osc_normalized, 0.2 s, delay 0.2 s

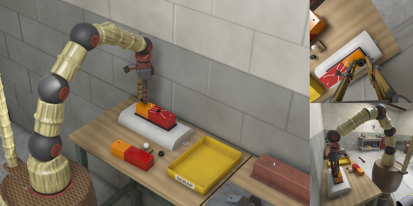R 648 127 138, -1 0 -100, 45 89 0, 34. Camera -635 -1319 1460, 56 60 -57, 73 -68 0

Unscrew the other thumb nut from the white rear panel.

[-0.006, -0.010, 0.000, -0.005, 0.000, -0.723, 0.49]
